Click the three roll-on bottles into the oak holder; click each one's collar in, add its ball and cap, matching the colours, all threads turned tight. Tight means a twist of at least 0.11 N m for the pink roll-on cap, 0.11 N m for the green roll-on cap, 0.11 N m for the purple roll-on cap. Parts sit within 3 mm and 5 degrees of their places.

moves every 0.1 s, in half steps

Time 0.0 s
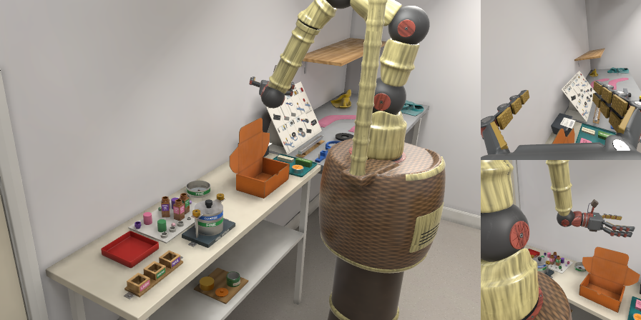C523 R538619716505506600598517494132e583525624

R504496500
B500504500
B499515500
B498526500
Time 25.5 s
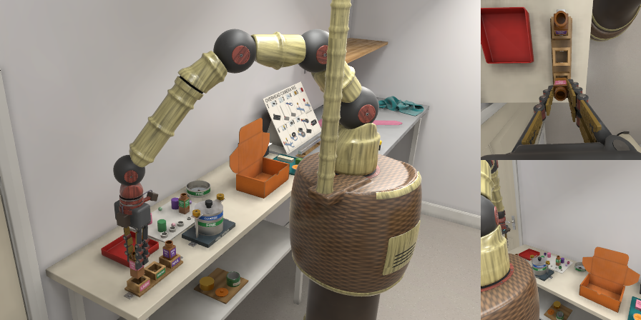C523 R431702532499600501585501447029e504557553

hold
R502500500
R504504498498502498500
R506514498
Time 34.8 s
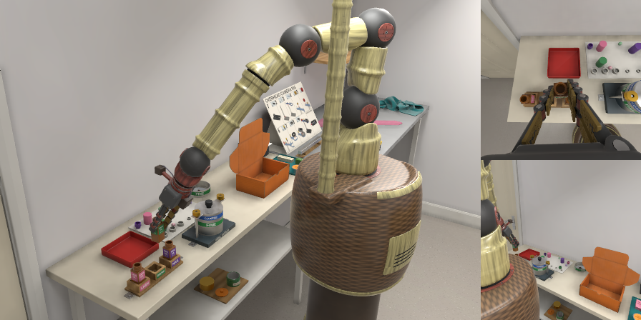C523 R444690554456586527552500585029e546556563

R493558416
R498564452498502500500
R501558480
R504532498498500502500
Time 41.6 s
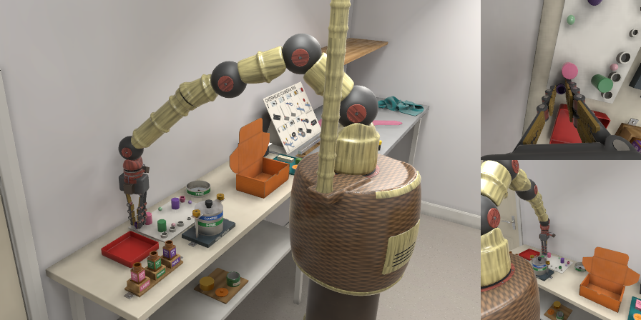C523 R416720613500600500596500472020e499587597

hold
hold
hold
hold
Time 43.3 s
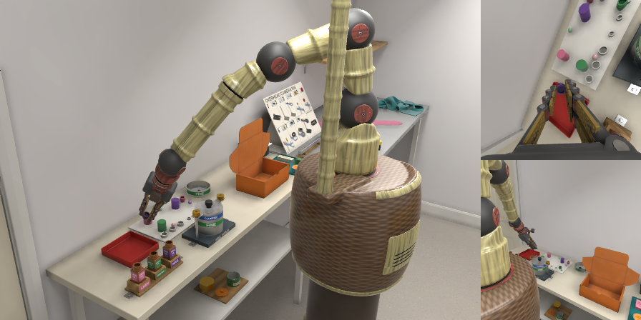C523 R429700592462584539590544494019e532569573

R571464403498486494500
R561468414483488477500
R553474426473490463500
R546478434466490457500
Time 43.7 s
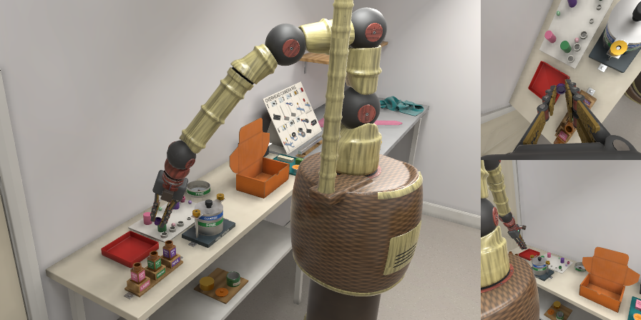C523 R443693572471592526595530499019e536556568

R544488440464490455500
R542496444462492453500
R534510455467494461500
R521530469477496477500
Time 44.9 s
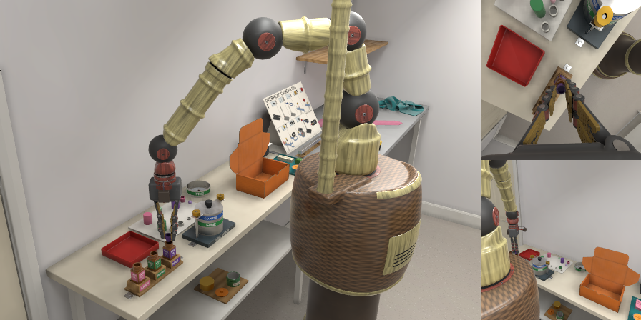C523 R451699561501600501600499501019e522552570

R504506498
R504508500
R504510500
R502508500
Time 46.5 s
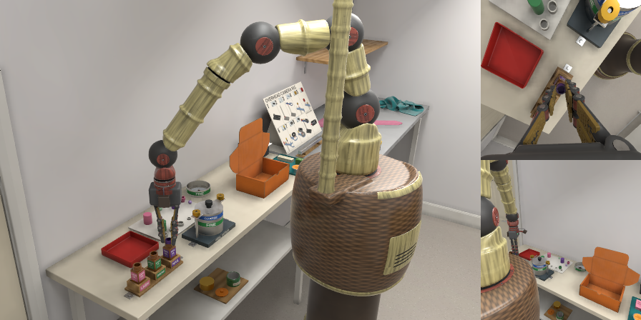C523 R451703561501600500600499501019e520555569

hold
R506498500500500502500
R506498500
hold
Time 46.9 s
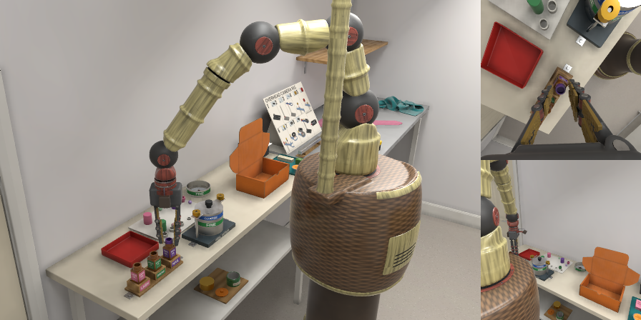C523 R451703561501600500600499501035e520555570

R502490500
R504466502
R504438508504500504500
R507414534515506515500
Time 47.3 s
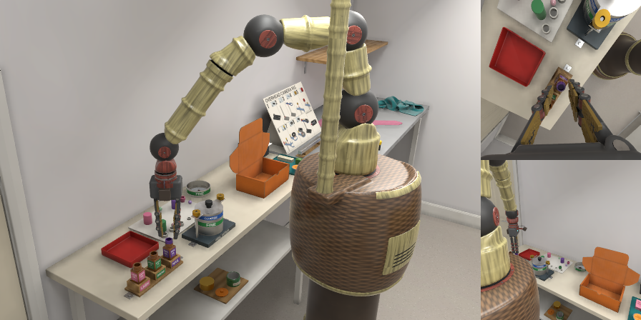C523 R451695562498600502600502501034e523551570

R514406562525512529500
R517410579531516537500
R519420585533516539500
R517432595531518535500e578480511
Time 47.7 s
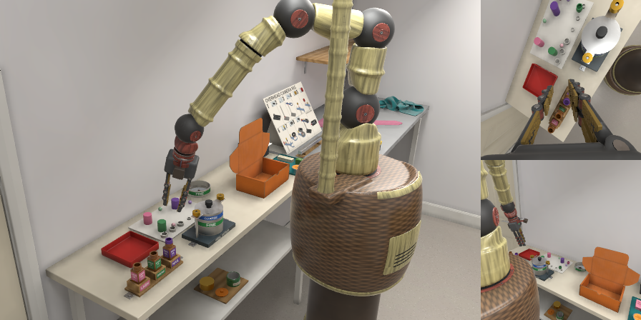C523 R454678578475594524596527493035e542538572

R518440609529522531500
R522454623523524525500
R527470631515526515500
R529492633504526506500
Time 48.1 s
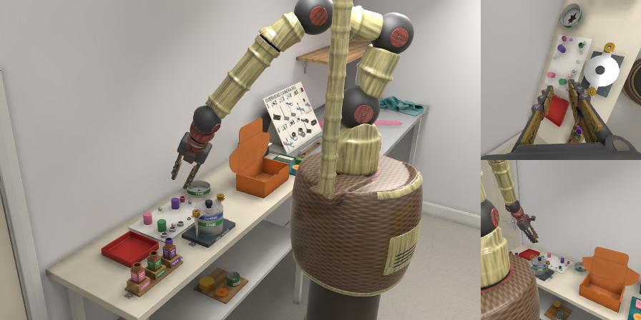C523 R459670603467586540589543482034e556537577

R529514631496526498500
R528542621488526492500
R526564607478524487500
R523582593469520483500
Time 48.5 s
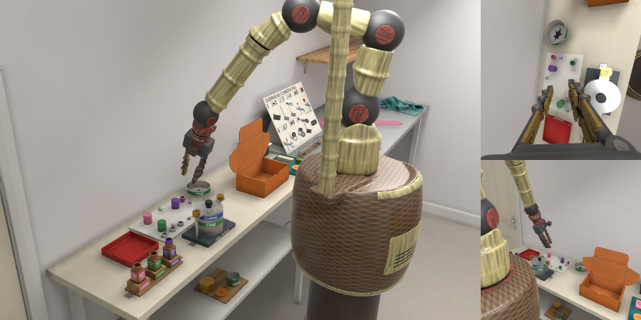C523 R464680626479592533587533463034e548537587

R521588579465516483500
R518588567465514483500
R518588561465512481500
R520590559465512481500
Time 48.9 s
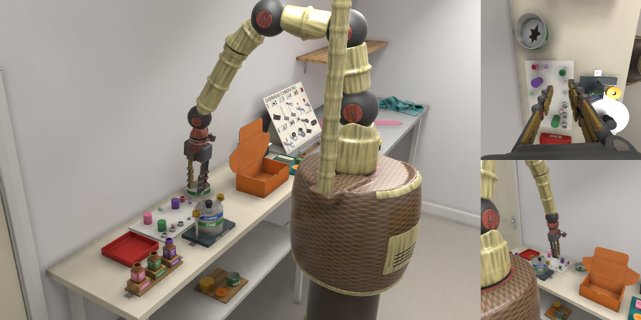C523 R467699640495599510585510449034e529543606

R516582543474508487500
R509566524486504493500
R506536506496502498500
Re520546493
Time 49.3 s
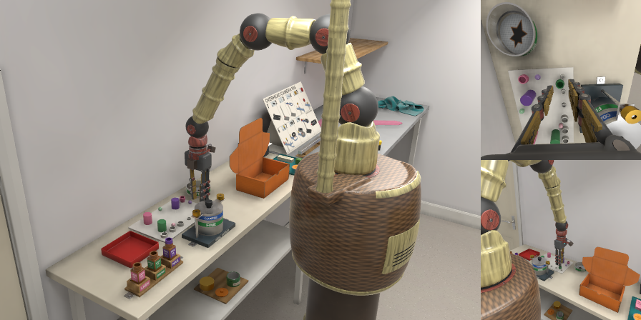C523 R468712645500600499584500445034e521555617

hold
R502496500
R502500502
R500514504
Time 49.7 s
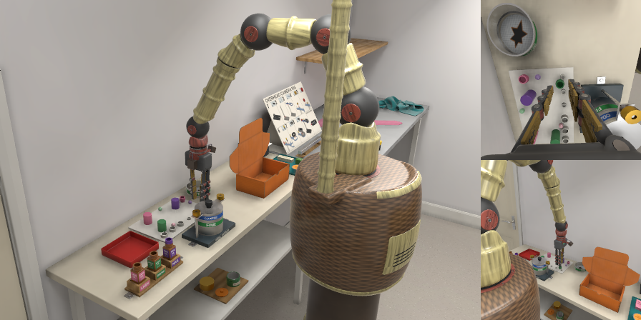C523 R468712645500600500584500445034e521555617

R498530502
R500536500
R500530500
R504518500
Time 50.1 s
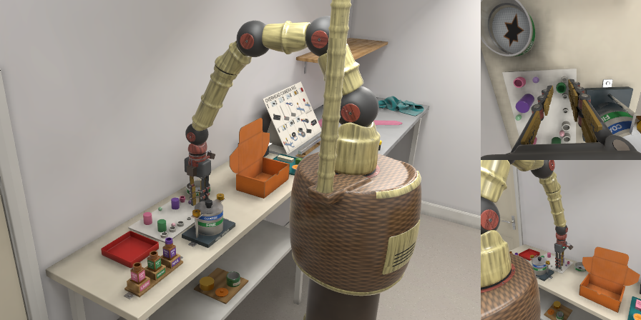C523 R468719645500600500584500445034e518561619

hold
hold
R502496500500500500465
hold
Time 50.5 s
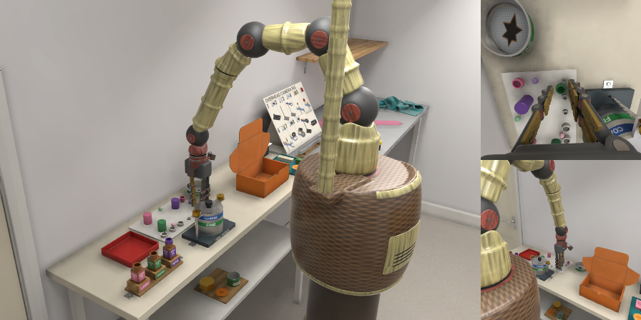C523 R468720645500600500584500445034e518561619

hold
hold
hold
hold
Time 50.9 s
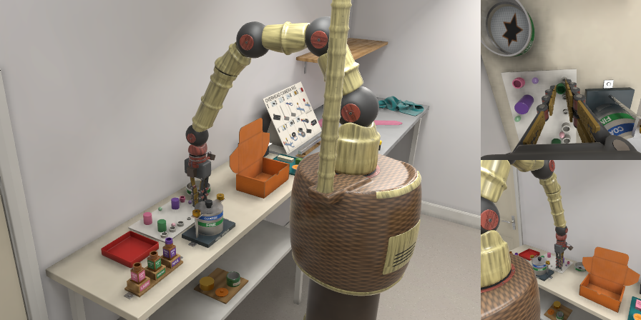C523 R468720645500600500584500445020e518561619

hold
hold
hold
hold
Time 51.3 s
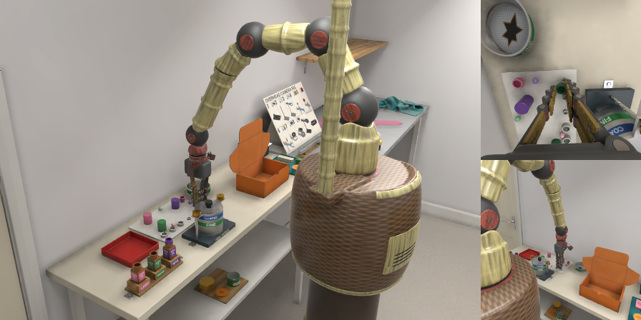C523 R468720645500600500584500445020e518561619

R502470500
R502442496502500502500
R495410476510496508500
R492402454520492511500
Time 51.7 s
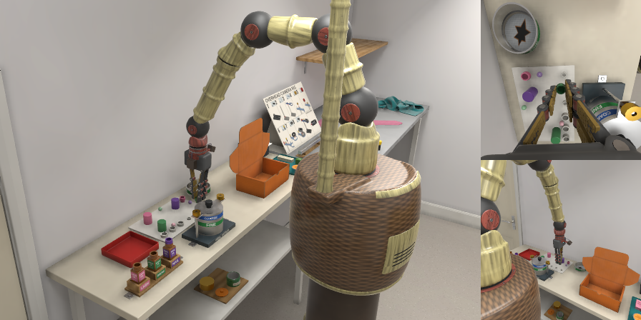C523 R467708643496600505584506447019e522553615

R486408438531488515500
R484428433533486517500
R481440429533486517500
R479444425531486517500
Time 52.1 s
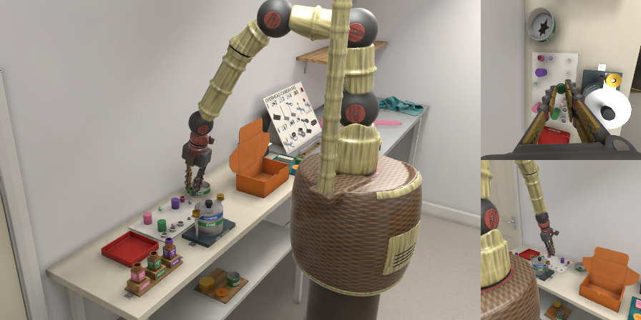C523 R463693629484595527587527459019e532542597

R479442419531484517500e551496420
R477448405529482515500
R470454391524480513500
R470468381516478509500
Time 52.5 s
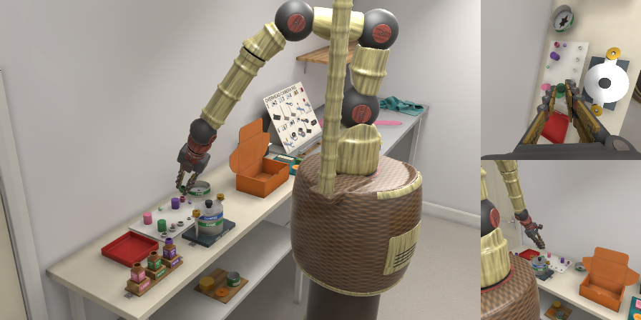C523 R457683608470586542588542477019e543542581

R470480379508476506500
R470492379502474502500
R470500377496474496500
R472506375490476486500
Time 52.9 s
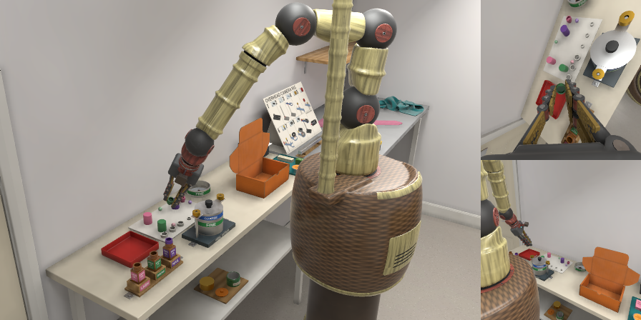C523 R450682583463585537591542493019e543543571

R472510375481476477500
R474516385475478469500
R476520399473480463500
R479524407471482461500
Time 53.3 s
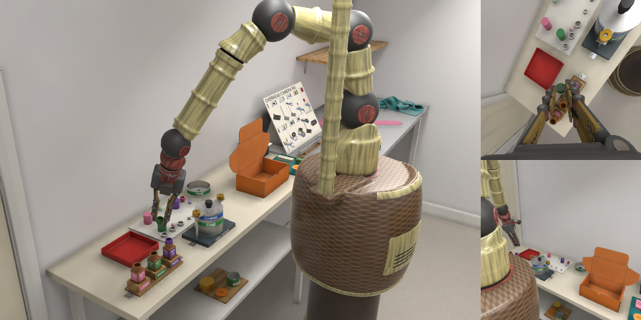C523 R445686560480596519598520502019e527540564

R479536409467482461500
R483548419469484465500
R490552446477490477500
R497546476488496490500
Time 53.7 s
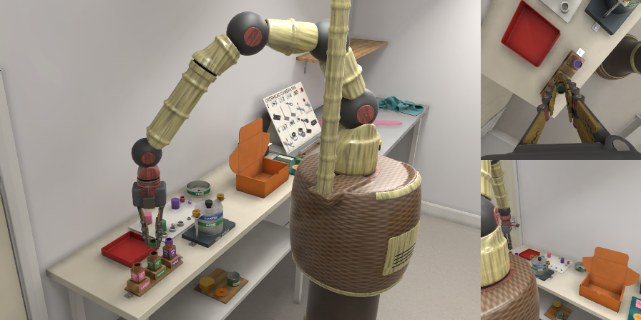C523 R441696546500600502600500510019e512548561

R502526496
hold
hold
hold
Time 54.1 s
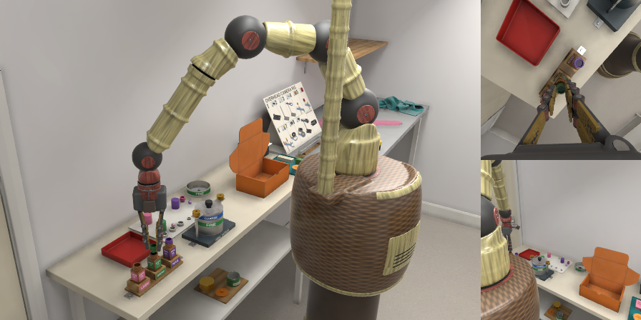C523 R441698546500600500600500510019e510550561

hold
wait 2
R502496500
hold
hold
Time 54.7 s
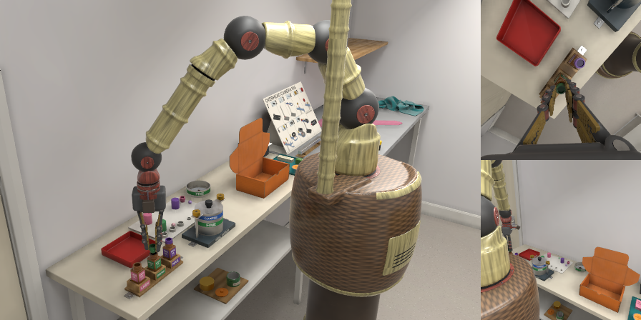C523 R441699546500600500600500510019e510550561

hold
R504498500
R504500502
R506504502
R504506500
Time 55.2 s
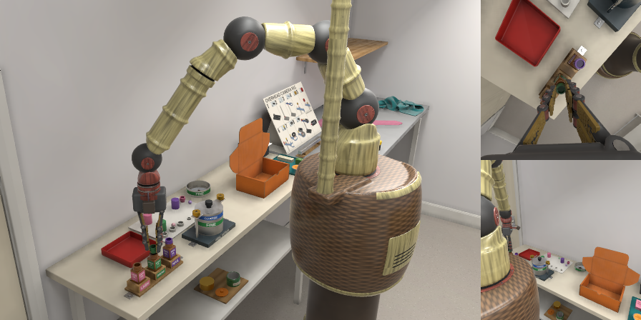C523 R441700546500600500600500510019e510551561

R504508500
R502508500
R504508500
R504508500
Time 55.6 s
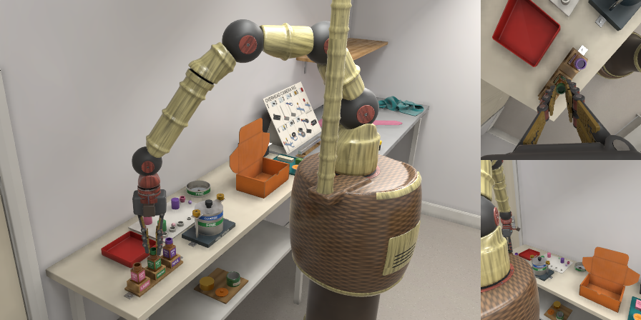C523 R441702546500600500600500510019e509553561

R504508500
R504510500
R504514500
R506520500
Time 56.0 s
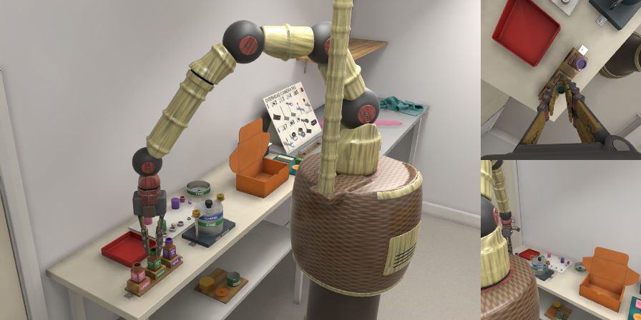C523 R441702546500600500600500510019e508553560

R506522500
hold
hold
R506510500
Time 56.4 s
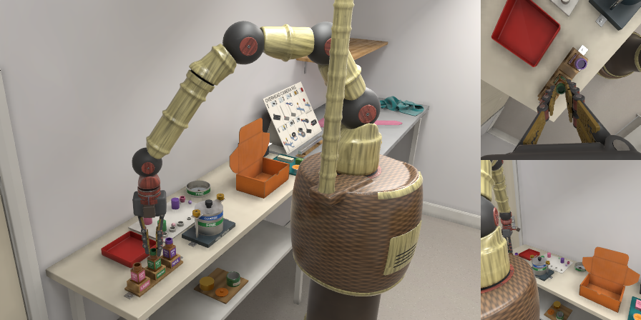C523 R441703546500600500600500510019e508554560

R506500500498500500515
hold
R506498500
hold
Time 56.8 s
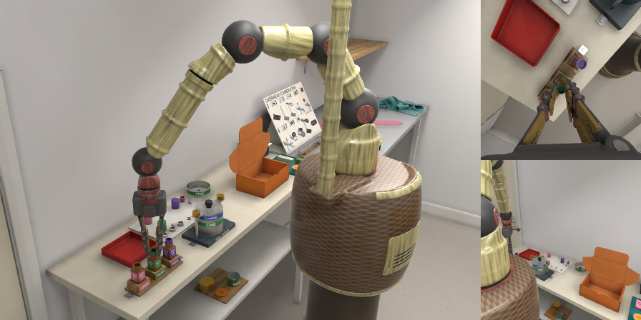C523 R441703546500600500600500510021e508553561

hold
R506498500500500500500
hold
hold
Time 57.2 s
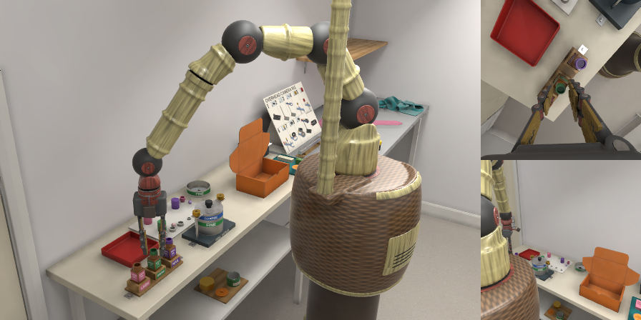C523 R441703546500600500600500510035e509553561

R502492502
R502470502
R502448508502506504500
R503442536511528516500
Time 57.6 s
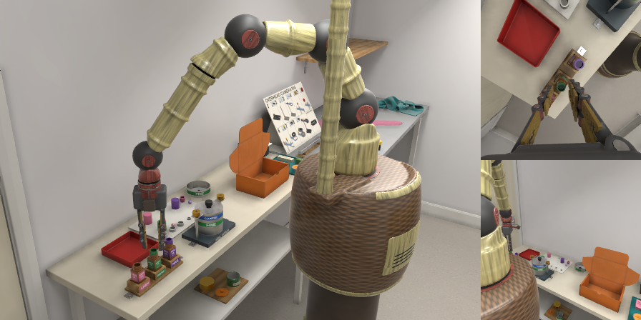C523 R441698547499600500600501508035e511549561

R508454566519550525500
R509470582519562533500
R505482586517564537500
R505490588513564540500
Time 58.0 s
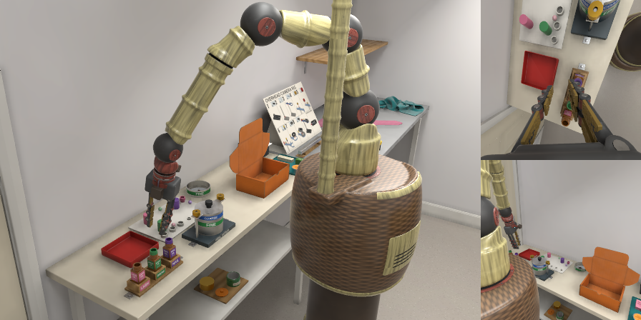C523 R442692562481597516593523471035e520542564

R505492590511566542500
R507492594506568544500
R510492600501570542500
R510492604495570540500
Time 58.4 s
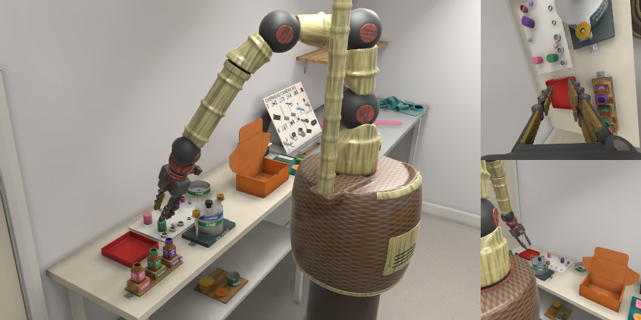C523 R444690583465587534555549432035e533548569

R508492610489574538500
R510494614483576537500
R510496616481578533500
R512498616479578529500
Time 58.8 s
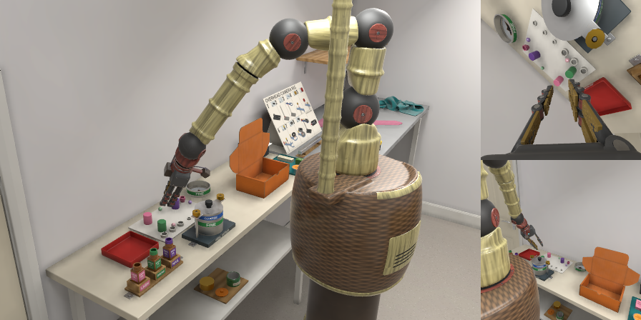C523 R445690606465583543500546411035e540554577

R512500614475578527500
R512506612471576525500
R512514610469576521500
R512520608465574517500
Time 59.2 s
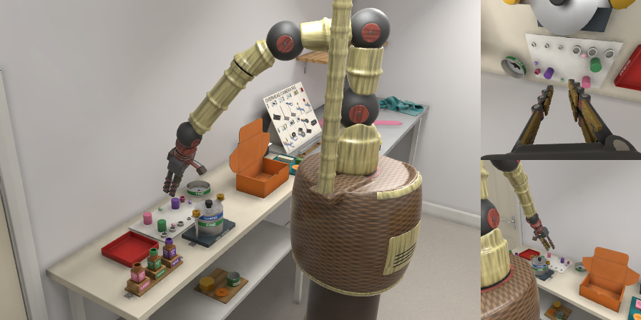C523 R448693629475588541446523419035e539557587

R512526602460574511500
R511532598456572506500
R511536594454570500500
R511538592454570496500
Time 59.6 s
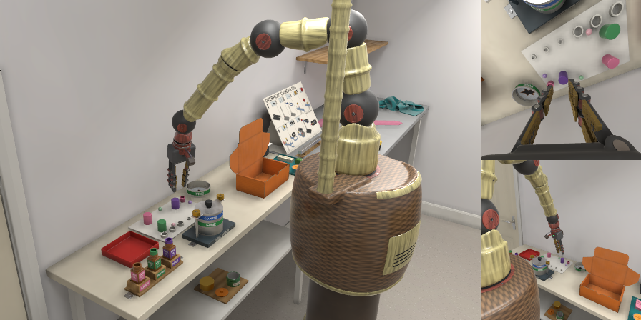C523 R449700649489597521412500453035e528558604

R511540586458568489500
R511542572466558489500
R508546544478538491500
R507538520490520496500
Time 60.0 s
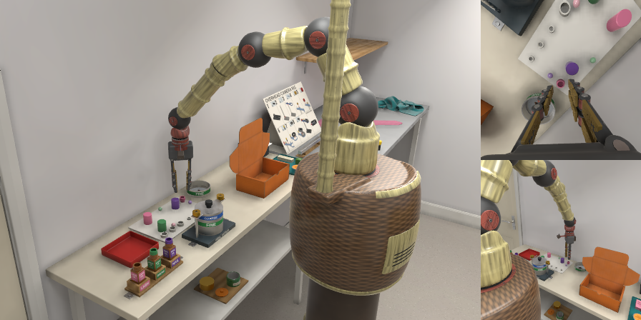C523 R451710662500600500401500486035e520569621

R504518504
Re463482521
Re465478521
hold
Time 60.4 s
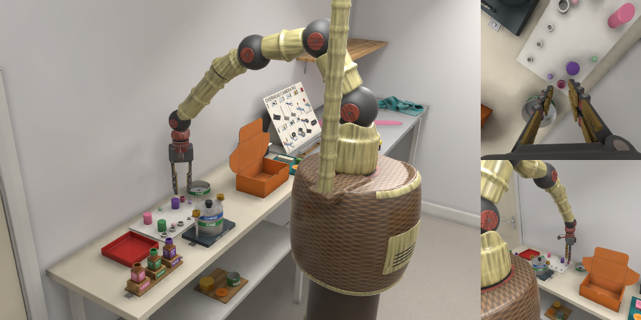C523 R451712662500600501401500488035e519572622

hold
R500516502498500500500
R500532502
R502538500
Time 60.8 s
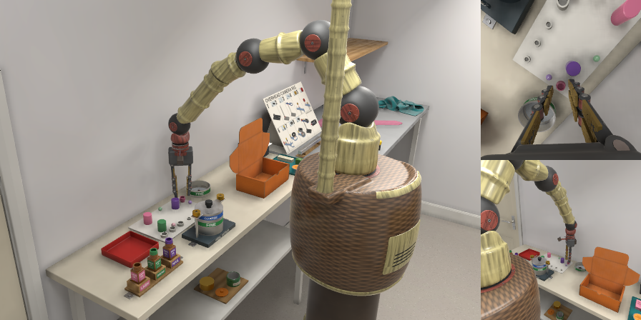C523 R450716663500600500401500488035e518575623

R502528500
R504514500
hold
hold
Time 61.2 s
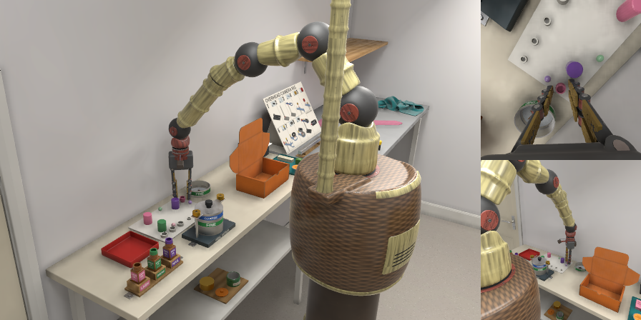C523 R450720663500600500401500488035e517578624

R502496498500500500465
hold
R502496500
hold
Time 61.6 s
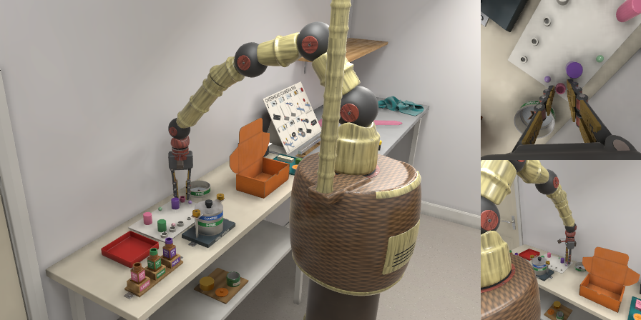C523 R450720663500600500401500488024e517578624

hold
hold
hold
hold
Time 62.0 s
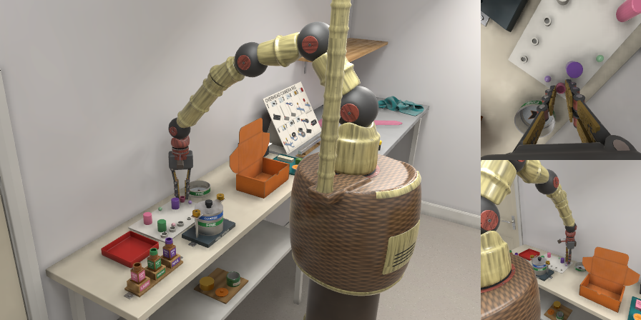C523 R450720663500600500401500488020e517578624

hold
hold
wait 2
R506494498
hold
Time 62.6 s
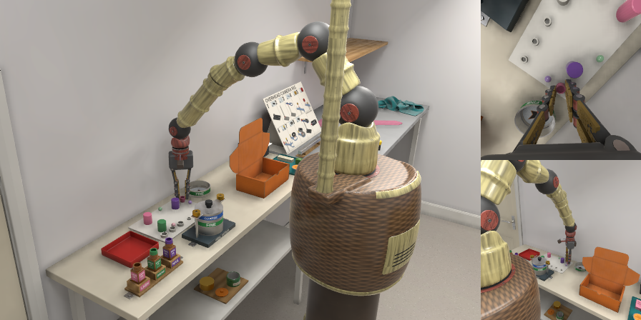C523 R451719662500600500401500488020e517577624

hold
hold
hold
R502470500
R502442492498500504500
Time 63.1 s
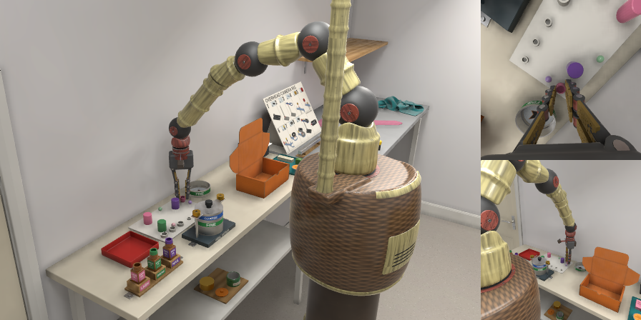C523 R451718662500600500401500488020e517576623

R495422460495494516500
R491430418489486530500
R486448388486480545500
R484468377482480549500
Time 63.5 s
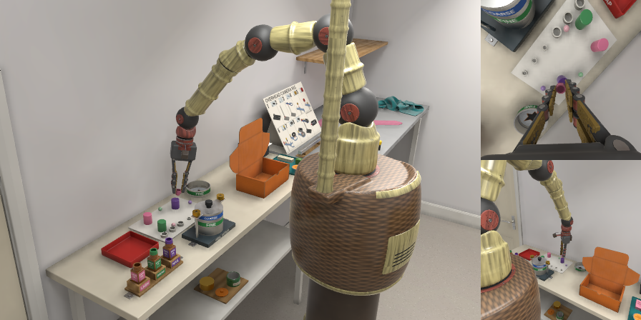C523 R449706652485599495403485482020e526562616

R484480375484478547500
R479482373486478545500
R481480369489478536500
R483480367491478528500
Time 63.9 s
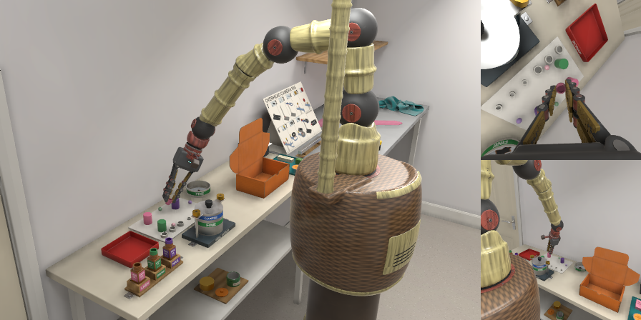C523 R444702622455587481418451470020e539563605

R483478367495476516500
R483480367496476508500
R483478367498476502500
R483480365498476500500
